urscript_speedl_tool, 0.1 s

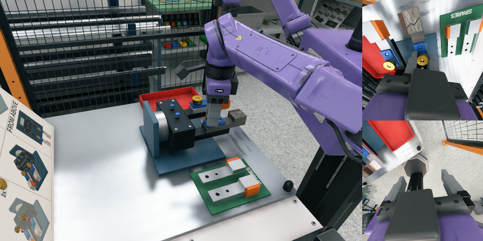R 155 268 840, 0 100 0, -4 0 100, 94. L 98 388 525, 0 100 0, -3 0 -100, 29. Base. Camera 502, 3 61 79, 100 -5 0

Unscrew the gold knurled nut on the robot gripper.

speedl(in_tool([0.000, 0.000, 0.000, 0.00, 0.00, 0.00]), a=5) # right
rq_move(0) # right
speedl(in_tool([0.000, 0.000, 0.000, 0.01, 0.00, -2.09]), a=5) # left
rq_move(198) # left
set_base([0.000, 0.000, 0.00])
